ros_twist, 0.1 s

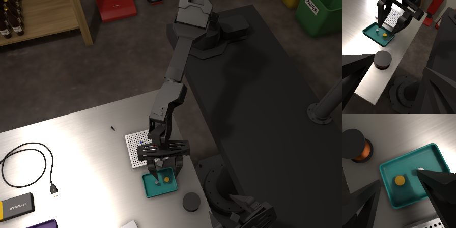R 398 55 894, 9 51 -86, 98 -21 -2, 49. L 300 214 1003, 21 -76 -61, -95 -30 6, 66. Camera 482 318 1755, -17 -46 -87, -95 32 1

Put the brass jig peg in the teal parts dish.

right_twist: {linear: {x: -0.019, y: -0.082, z: 0.184}, angular: {x: 0.05, y: -0.03, z: 0.02}}
right_gripper: {position: 0.062}
left_twist: {linear: {x: 0.000, y: 0.000, z: 0.000}, angular: {x: 0.00, y: 0.00, z: 0.00}}
left_gripper: {position: 0.066}
